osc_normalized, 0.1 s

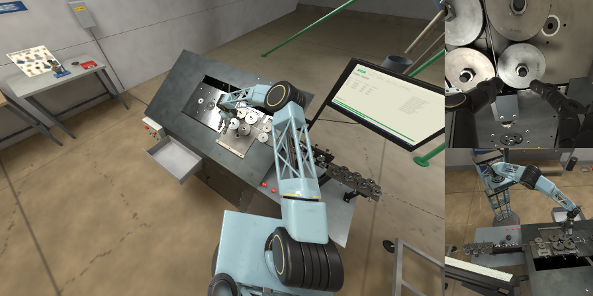R 934 291 1114, 43 -17 -89, -72 53 -45, 44, tips 0 -38 176, 30 125 157, 0 29 178, -30 125 157. Base. Camera 14 215 1939, 60 10 -80, 16 -99 0

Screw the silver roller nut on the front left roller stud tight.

[-0.011, -0.001, -0.007, -0.092, 0.043, 0.154, 0.55, 0.000, 0.044, -0.006, 0.000, -0.020, 0.013, 0.000, -0.047, -0.012, 0.000, -0.014, 0.007, 0.000, 0.000, 0.000]
